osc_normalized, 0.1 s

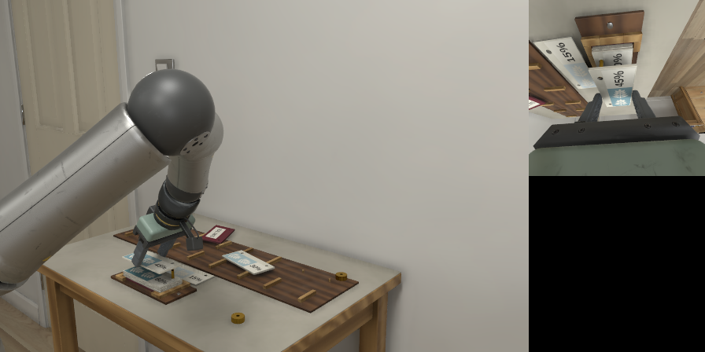R 473 153 65, 1 59 -81, -100 1 -1, 55. Base. Camera -134 -690 466, 74 64 -22, 65 -76 -1

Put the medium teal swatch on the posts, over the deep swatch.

[0.000, 0.000, -0.014, 0.000, 0.000, 0.000, 0.19, 0.000, 0.000, 0.000]
